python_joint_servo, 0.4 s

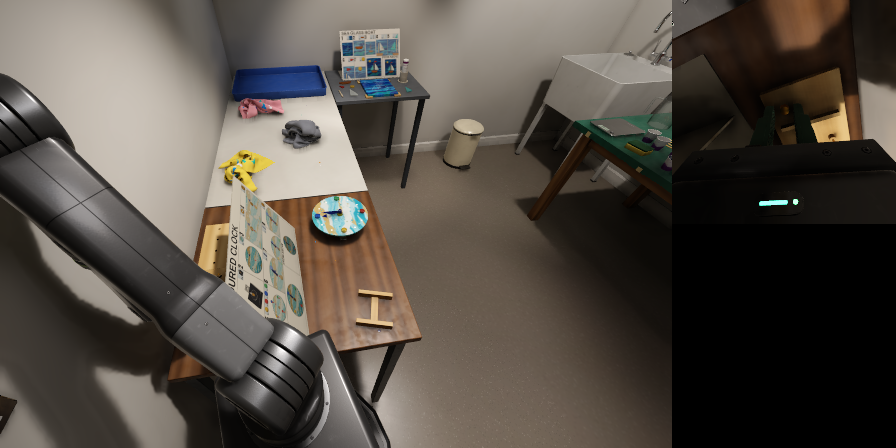R joints -37 52 120 1 8 66, 346 136 30, 0 0 -100, 50 87 0, 23. Torso joints 533. Base. Camera -96 -31 775, 62 -28 -73, -41 -91 0
arm.servo_j([-0.649, 0.907, 2.089, 0.018, 0.148, 1.155])
arm.gripper.move(0.023)
torso.move(0.533)
base.move(0.000, 0.000, 0.000)

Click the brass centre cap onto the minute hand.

arm.servo_j([-0.650, 0.922, 2.087, 0.018, 0.136, 1.157])
arm.gripper.move(0.000)
